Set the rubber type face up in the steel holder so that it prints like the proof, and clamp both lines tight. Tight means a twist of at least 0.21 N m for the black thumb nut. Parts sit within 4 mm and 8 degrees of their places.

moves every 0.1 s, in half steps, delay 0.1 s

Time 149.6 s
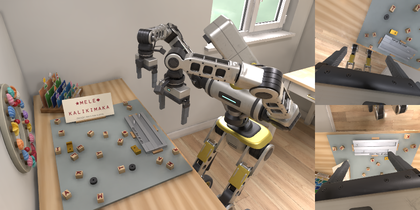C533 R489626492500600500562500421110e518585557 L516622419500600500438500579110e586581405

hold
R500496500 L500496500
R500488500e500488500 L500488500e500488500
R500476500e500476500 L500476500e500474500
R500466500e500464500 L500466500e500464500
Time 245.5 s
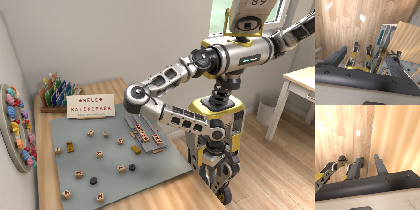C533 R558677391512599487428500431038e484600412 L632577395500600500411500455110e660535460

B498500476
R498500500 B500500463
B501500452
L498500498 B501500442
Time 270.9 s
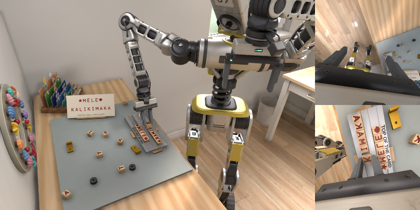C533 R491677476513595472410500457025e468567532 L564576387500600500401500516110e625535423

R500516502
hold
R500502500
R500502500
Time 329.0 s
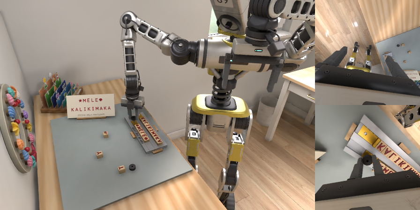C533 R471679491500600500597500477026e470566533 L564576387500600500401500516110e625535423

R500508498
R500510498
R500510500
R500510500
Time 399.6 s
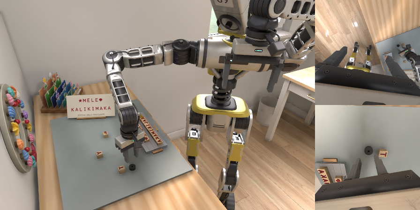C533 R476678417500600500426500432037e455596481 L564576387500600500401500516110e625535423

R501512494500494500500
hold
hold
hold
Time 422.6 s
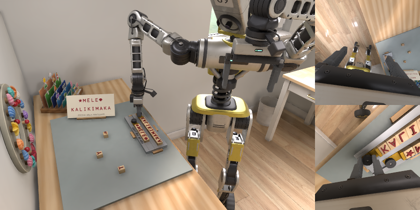C533 R477683506500600500492500400026e478566543 L564576387500600500401500516110e625535423

R500500500500608500500e500500500
R500500500500606500500e498500498
R500500500500606500500e500500502
R500500502500608500500e500498498
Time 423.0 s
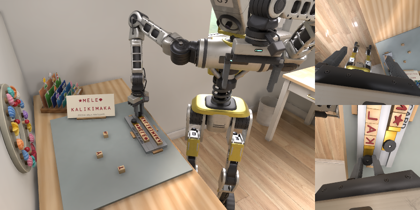C533 R477683506500600500423500436026e478567544 L564576387500600500401500516110e625535423

R500500502500608500500e500498498
R500500502500608500500e502500502
R500500502500608500500e500500502
R500500502500608500500e500500502
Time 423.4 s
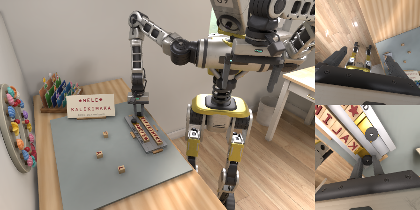C533 R477683506500600500401500511026e479567544 L564576387500600500401500516110e625535423

R500500502500608500500e500498500
R500500502498608500500e502498500
R500500502500606500500e503500504
R500500502500608498500e500500500
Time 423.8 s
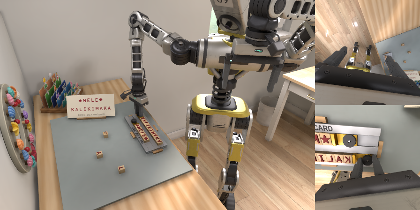C533 R477683506500600500439500579026e479567544 L564576387500600500401500516110e625535423

R500500502500608498500e500498498
R502500502500608500500e500498500
R502500500500608500500e500500500
R502500500500608500500e500500500
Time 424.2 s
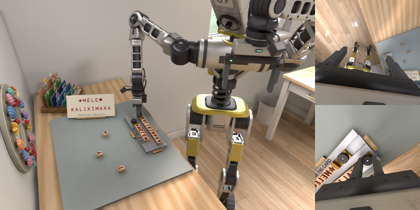C533 R477683506500600500515500599026e479567544 L564576387500600500401500516110e625535423

R500500500500608500500e505504507
R500500500500606498500e519514523
R500500500500604498500e531528535
R500500500500586500500
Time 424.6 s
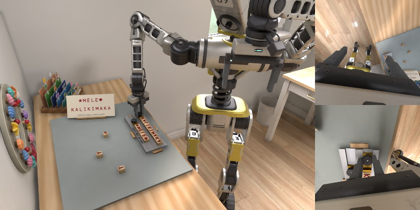C533 R477683506500600500581500558026e481569547 L564576387500600500401500516110e625535423

R500500500500562500500
R500500500500532500500
hold
hold
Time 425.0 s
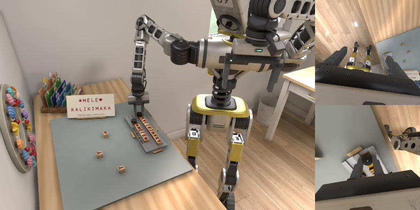C533 R477683507500600500599500514026e486574552 L564576387500600500401500516110e625535423

R500500500500500500510
R500500500500500500508
R500500500500494500500
R500500500500466500500
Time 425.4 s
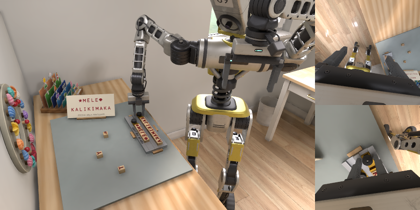C533 R477683507500600500599500513034e486574553 L564576387500600500401500516110e625535423

R500500498500434500500
R500500500500410500500e459464457
R500500500500398500500
R500500500500392500500
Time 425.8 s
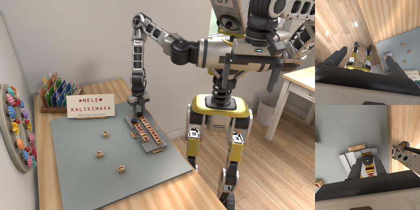C533 R477683507500600500584500554034e481569547 L564576387500600500401500516110e625535423

R500500500500392500500
R500498500500392500500e465474446
R500500500500392500500
R500500500500392500500
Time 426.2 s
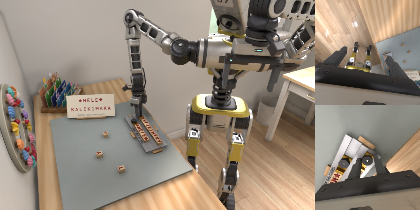C533 R477683507500600500519500598034e473562535 L564576387500600500401500516110e625535423

R498500500498392500500e476486452
R500500500500390500500
R500500500500392500500e492496481
R500500500500392500500e500500500
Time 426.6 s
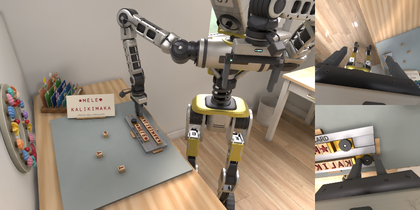C533 R477683507500600500441500581034e467559525 L564576387500600500401500516110e625535423

R500500500498392502500e500500502
R500500500500390500500e500500502
R500500500500392500500e500500500
R498500500500392500500e500498498
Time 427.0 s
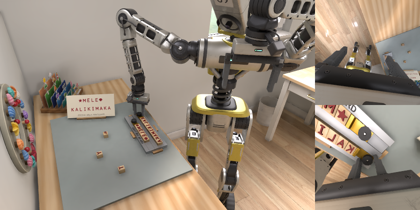C533 R477683506500600500401500513034e467559525 L564576387500600500401500516110e625535423

R500500500500390500500e500500500
R500500500500390500500e503500504
R500500500500390500500e500500500
R500500500500390500500e500500498
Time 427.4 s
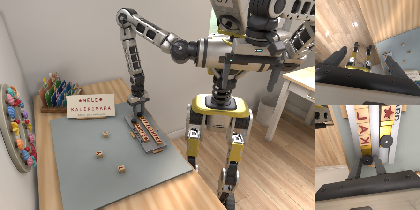C533 R477683506500600500423500436034e467559525 L564576387500600500401500516110e625535423

R500500500500390500500e500500500
R500500500500392500500e500500498
R500500500500392500500e497498496
R500500500500390500500e500500500
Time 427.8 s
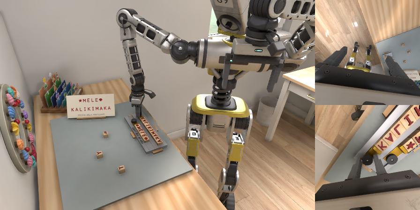C533 R477683506500600500493500400034e467559525 L564576387500600500401500516110e625535423

R500500502500390500500e500500502
R500500502500390500500e500500498
R500500500500390500500e500500498
R500500498500390500500e500500500
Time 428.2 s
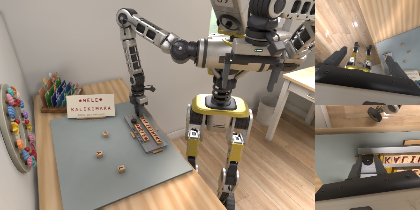C533 R477683507500600500568500427034e467559524 L564576387500600500401500516110e625535423

R500500500500394500500e497498496
R500500500500404500500
R500500500500422500500
R500500500500454500500
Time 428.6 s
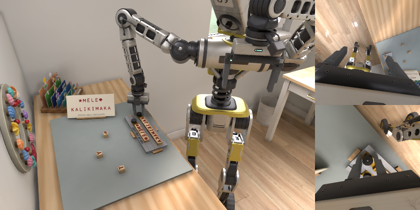C533 R477683507500600500600500496034e466559523 L564576387500600500401500516110e625535423

hold
hold
R500500500498502500466
hold
